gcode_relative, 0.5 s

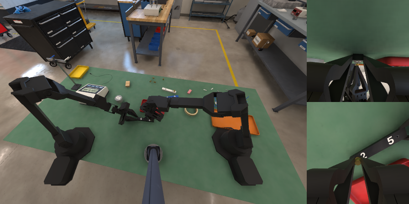R 212 12 884, 1 -1 -100, 58 82 0, 11. L 226 116 865, -11 -82 -56, 99 -14 1, 19. Head 0 55. Camera -88 0 1508, 57 0 -82, 0 -100 0

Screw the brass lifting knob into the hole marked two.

T1 G91 G1 X0.1 Y0.3 Z-0.1 A0.7 B0.2 C-55.5 S25.6
T2 G91 G1 X0.0 Y0.0 Z0.0 A0.0 B0.0 C0.0 S14.5
